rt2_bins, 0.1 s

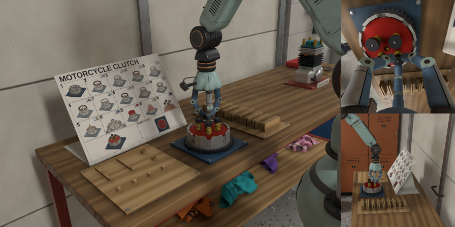R 453 -17 943, 0 -1 -100, 79 -62 0, 16, tips 0 -16 146, 14 6 145, -15 9 146. Base. Camera -214 694 1334, 72 -59 -37, -65 -75 -6

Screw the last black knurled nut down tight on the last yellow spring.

0 128 128 128 128 128 120 252 128 128 128 128 128 128 128 128 128 128 128 128
